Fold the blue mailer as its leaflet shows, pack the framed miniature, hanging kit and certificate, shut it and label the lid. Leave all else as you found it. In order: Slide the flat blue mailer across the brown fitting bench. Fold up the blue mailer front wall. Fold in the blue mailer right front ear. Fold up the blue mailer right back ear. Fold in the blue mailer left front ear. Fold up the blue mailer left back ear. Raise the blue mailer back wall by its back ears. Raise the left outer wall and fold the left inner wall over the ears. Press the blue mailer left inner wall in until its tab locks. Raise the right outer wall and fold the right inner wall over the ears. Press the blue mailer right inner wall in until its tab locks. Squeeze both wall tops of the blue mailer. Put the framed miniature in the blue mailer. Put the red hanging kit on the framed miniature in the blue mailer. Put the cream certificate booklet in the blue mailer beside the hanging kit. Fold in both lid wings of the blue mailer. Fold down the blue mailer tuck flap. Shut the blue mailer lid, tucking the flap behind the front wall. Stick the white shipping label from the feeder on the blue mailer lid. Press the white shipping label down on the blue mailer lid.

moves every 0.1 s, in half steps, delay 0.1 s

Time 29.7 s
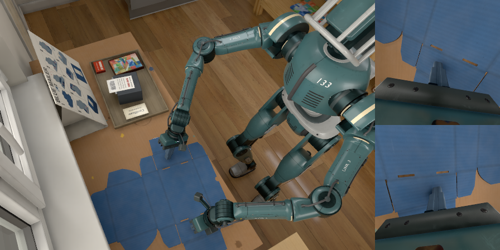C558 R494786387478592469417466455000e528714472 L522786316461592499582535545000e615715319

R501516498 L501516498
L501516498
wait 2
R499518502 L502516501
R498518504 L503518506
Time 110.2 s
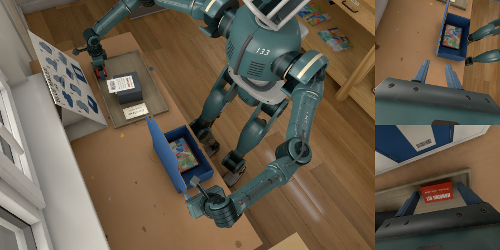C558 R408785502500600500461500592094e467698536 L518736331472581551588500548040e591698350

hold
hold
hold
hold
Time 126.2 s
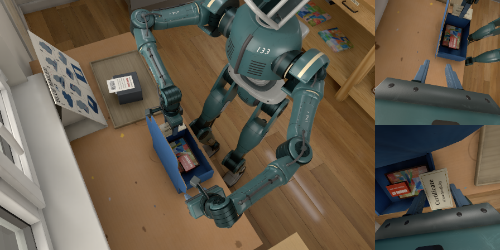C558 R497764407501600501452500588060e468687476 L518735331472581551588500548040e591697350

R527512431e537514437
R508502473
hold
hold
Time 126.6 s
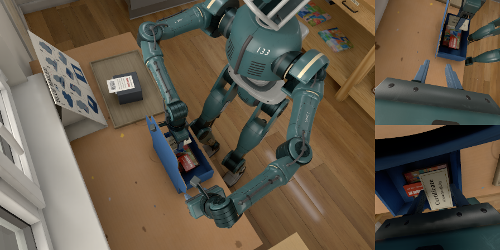C558 R502766395500600500452500588060e475689462 L518735331472581552588500548040e591697350

hold
hold
R500526500
R500554500
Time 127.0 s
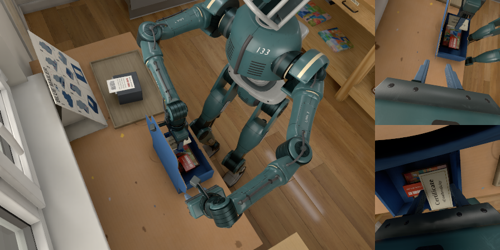C558 R502766395500600500452500588060e475690462 L518735332472581552588500548040e591697350

R500566500
R500556500
R501544498
R500532500500500500510
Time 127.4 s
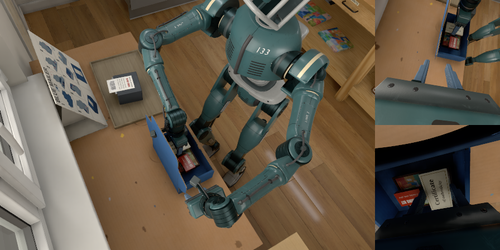C558 R502779395500600500452500588060e476697461 L518735332472581551588500548040e591697350

R500518500500500500507
hold
hold
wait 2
R500480500
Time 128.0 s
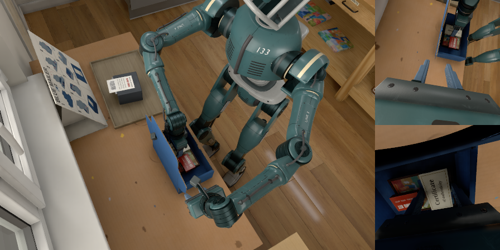C558 R502782395500600500452500588067e477699460 L518735332472581552588500548040e591697350

R500460500e497470501
R500450500e495466502
R499448504500500500473
R491428518500498500500
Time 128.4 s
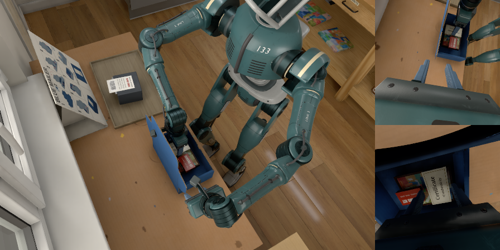C558 R502775395500600500452500588067e476694461 L518735332472581551588501548040e591697350

R485402528497492501500
R485416533495470502500
R488444530492448503500e478464545
R489462528490438503500e480472546
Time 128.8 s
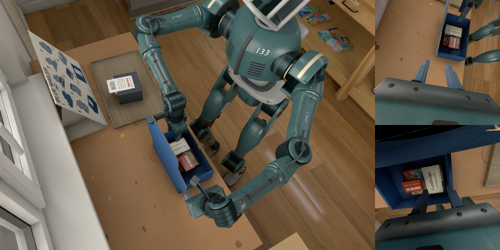C558 R500758400500600498444502583040e471686468 L518735332472581552588500548040e591698350

R488464530488436504500
R489464532488436504500
R488462532488436504500
R488462532490434503500
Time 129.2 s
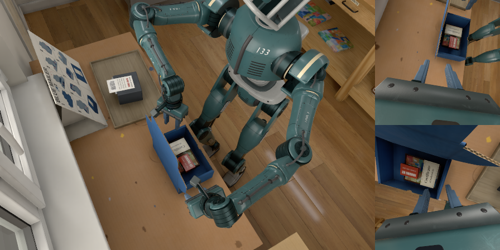C558 R497750406500599489413505549040e467681479 L518736332472581552588500548040e591697350

R490464531490436503500
R490464531488436504500e489490556
R488466530488436504500
R484466524488434504500
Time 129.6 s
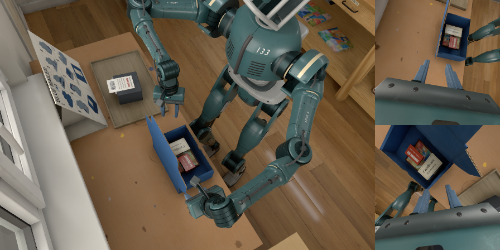C558 R495743413504598482400505504040e464680491 L518735331472581552588500548040e591697350

R478470517490438503500
R461470506492446503500
R443470493493460502500
R417476465495478502500e501496492
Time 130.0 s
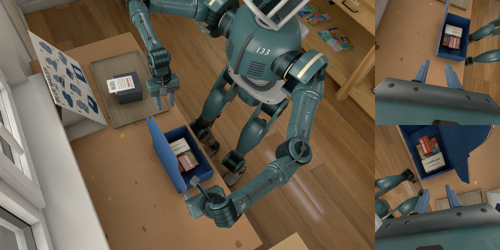C558 R491736417510597478406502465040e462681500 L518735332472581552588500548040e591697350

R406486448
R436494460
R474500483500500500500
hold
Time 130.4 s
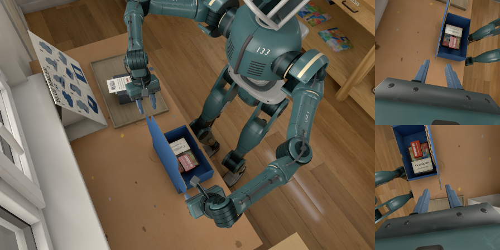C558 R475732409512597477412500452040e463681497 L518735331472581551588500548040e591697350

hold
R502520494500500500493 L487526516
R502540490500502500484 L475550531500500500486
R504546489 L473558535
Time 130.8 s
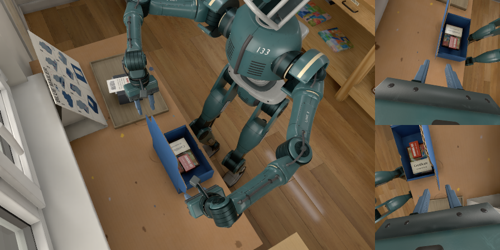C558 R474733408512597477412500452035e463682496 L517737333472581551588500548040e591698350

R504540491500500500488 L479548531500500500478
R506536491 L485542528
R503530493500500500485 L489534522500500500482
R503518497 L495520513
